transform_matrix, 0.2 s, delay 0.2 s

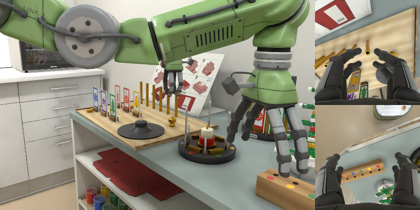R 484 -331 148, 0 0 -100, 0 100 0, 126, tips 18 -74 147, 18 74 147, -18 74 147, -18 -74 147. L 576 326 117, 0 0 -100, -8 -100 0, 28, tips 18 22 147, 18 -22 147, -18 -22 146, -18 22 147. Base. Camera 145 -712 353, 32 91 -25, 94 -33 1
right matrix: -1.000 0.000 -0.002 0.484 0.000 1.000 0.000 -0.331 0.002 0.000 -1.000 0.148; gripper: 0.126; thumb: 0.018 -0.074 0.147; index: 0.018 0.074 0.147; middle: -0.018 0.074 0.147; ring: -0.018 -0.074 0.147
left matrix: 0.997 -0.078 0.002 0.576 -0.078 -0.997 0.002 0.326 0.002 -0.002 -1.000 0.117; gripper: 0.028; thumb: 0.018 0.022 0.147; index: 0.018 -0.022 0.147; middle: -0.018 -0.022 0.146; ring: -0.018 0.022 0.147
base: 0.000 0.000 0.000

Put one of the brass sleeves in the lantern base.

right matrix: -1.000 0.000 -0.003 0.484 0.000 1.000 0.000 -0.330 0.003 0.000 -1.000 0.148
left matrix: 0.997 -0.077 0.002 0.576 -0.077 -0.997 0.001 0.326 0.002 -0.001 -1.000 0.117; gripper: 0.012; thumb: 0.018 0.013 0.147; index: 0.018 -0.013 0.147; middle: -0.018 -0.016 0.147; ring: -0.018 0.015 0.147
